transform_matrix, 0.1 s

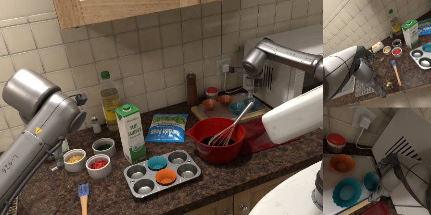R 742 -522 87, 0 1 -100, 59 -81 -1, 93, tips 10 -4 134, 26 105 136, 7 105 136, -11 43 71. L 543 340 311, 0 0 -100, -100 0 0, 104, tips 9 10 133, 25 -112 135, 7 -113 135, -11 -113 131. Base. Camera -110 371 735, 78 -39 -49, -50 -86 -10
right matrix: 0.808 0.590 -0.003 0.742 0.590 -0.808 0.007 -0.522 0.002 -0.007 -1.000 0.087; gripper: 0.093; thumb: 0.010 -0.004 0.134; index: 0.026 0.105 0.136; middle: 0.007 0.105 0.136; ring: -0.011 0.043 0.071
left matrix: 0.000 -1.000 -0.002 0.543 -1.000 0.000 0.000 0.340 0.000 0.002 -1.000 0.311; gripper: 0.104; thumb: 0.009 0.010 0.133; index: 0.025 -0.112 0.135; middle: 0.007 -0.113 0.135; ring: -0.011 -0.113 0.131
base: 0.000 0.000 0.000

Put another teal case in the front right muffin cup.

right matrix: 0.808 0.590 -0.008 0.743 0.590 -0.808 -0.001 -0.522 -0.007 -0.004 -1.000 0.081; gripper: 0.090; thumb: 0.010 -0.002 0.134; index: 0.026 0.103 0.136; middle: 0.007 0.102 0.136
